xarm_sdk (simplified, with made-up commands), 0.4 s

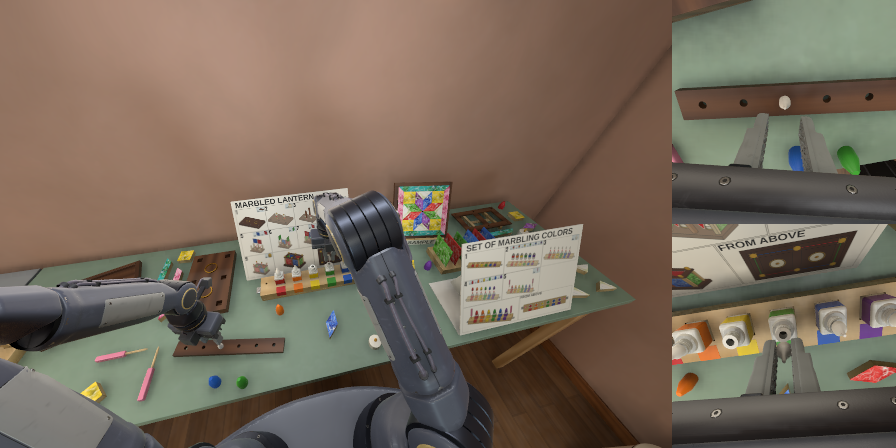R 543 -99 128, 0 0 -100, -7 -100 0, 13. L 366 267 80, 0 0 -100, -31 -95 0, 29. Base. Camera 55 -16 734, 72 -16 -67, -21 -98 0
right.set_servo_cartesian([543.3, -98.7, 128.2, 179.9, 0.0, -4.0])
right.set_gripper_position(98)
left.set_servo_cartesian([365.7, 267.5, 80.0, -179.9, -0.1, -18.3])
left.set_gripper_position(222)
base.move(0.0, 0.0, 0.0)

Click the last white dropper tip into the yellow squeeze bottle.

right.set_servo_cartesian([543.1, -98.4, 128.2, 179.9, 0.0, -3.9])
right.set_gripper_position(4)
left.set_servo_cartesian([367.0, 266.9, 56.5, -179.9, -0.1, -18.3])
base.move(0.0, 0.1, 0.0)
